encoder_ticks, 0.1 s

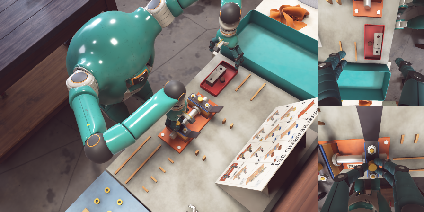R joints 126 60 -75 114 -71 91 -5, 429 -85 105, -1 1 -100, -4 -100 -1, 11, tips 0 -13 145, 12 15 146, -12 15 146. L joints 138 87 -83 117 -62 97 -121, 421 236 175, -1 0 -100, -100 4 1, 115, tips 0 66 145, 12 -65 146, -12 -65 147. Torso joints 366. Base. Camera 816 -483 1209, -39 32 -86, 76 64 -11
3487,2736,1199,3348,1235,3087,1990,11,0,-13,145,12,15,146,-12,15,146,3622,3038,1107,3379,1341,3157,670,115,0,66,145,12,-65,146,-12,-65,147,366,0,0,2048

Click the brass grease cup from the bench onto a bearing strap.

3478,2734,1196,3350,1225,3080,1990,0,0,7,135,12,-3,138,-12,-1,139,3621,3037,1106,3377,1341,3157,669,115,0,67,145,12,-66,146,-12,-66,147,366,0,0,2048
